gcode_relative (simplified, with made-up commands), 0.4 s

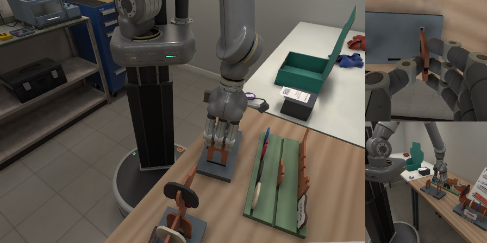R 429 214 991, 9 -6 -99, 88 -46 11, 1, tips 0 -14 176, 30 10 179, 0 10 178, -30 10 178. Base. Camera 866 41 1465, -74 10 -66, 13 99 1

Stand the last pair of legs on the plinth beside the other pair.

G91 G1 X0.9 Y0.8 Z-4.3 A0.3 B-0.4 C0.0 S0.0
